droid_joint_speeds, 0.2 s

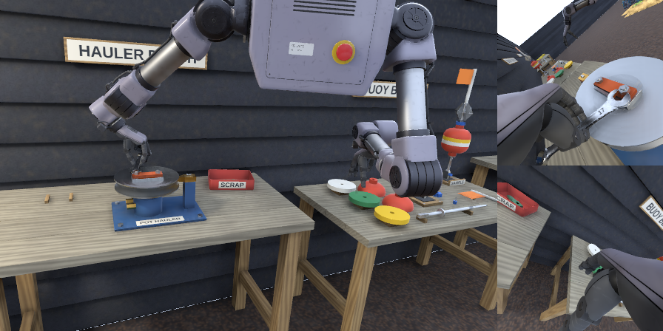R joints -27 6 129 3 -65 4, 331 -290 183, 0 0 -100, 100 0 0, 96, tips 15 -12 123, 26 105 124, 5 106 125, -16 106 122, -40 102 103. L joints 16 46 61 83 -95 -103, 398 522 167, 2 -7 -100, -12 99 -7, 12, tips 15 -33 124, 22 -61 125, 5 -60 125, -12 -43 56, -28 -40 51. Torso joints 618. Base. Camera -828 152 580, 95 -4 -31, -1 -100 8

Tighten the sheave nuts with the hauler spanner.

[-0.01, 0.01, 0.00, 0.00, 0.00, 0.00, 0.00, 0.000, 0.000, 0.000, 0.000, 0.000, 0.000, 0.000, 0.000, 0.000, 0.000, 0.000, 0.000, 0.000, 0.000, 0.000, -0.16, 0.11, 0.06, 0.21, 0.22, 0.19, 1.00, 0.000, 0.000, 0.000, 0.000, 0.000, 0.000, 0.000, 0.000, 0.000, 0.000, 0.000, 0.000, 0.000, 0.000, 0.000, 0.000, 0.000, 0.000, 0.00]
